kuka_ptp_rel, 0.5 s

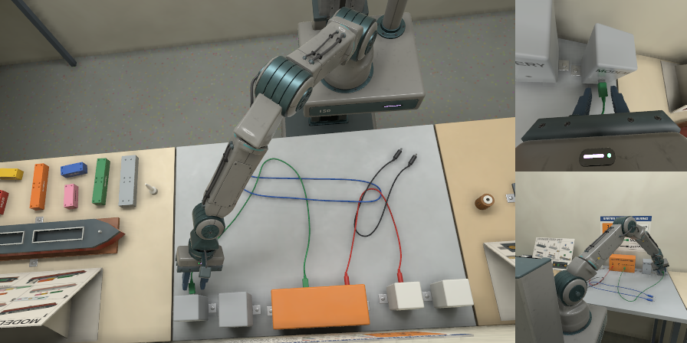R joints 33 52 -8 80 51 12 88, 668 -446 56, 56 -33 -76, 4 -90 43, 35. Torso joints 530. Base. Camera 771 -168 1155, -34 -9 -94, 3 99 -10

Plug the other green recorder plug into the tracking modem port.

PTP_REL {A1 3.61, A2 4.98, A3 -2.38, A4 -12.11, A5 0.46, A6 22.71, A7 11.27}
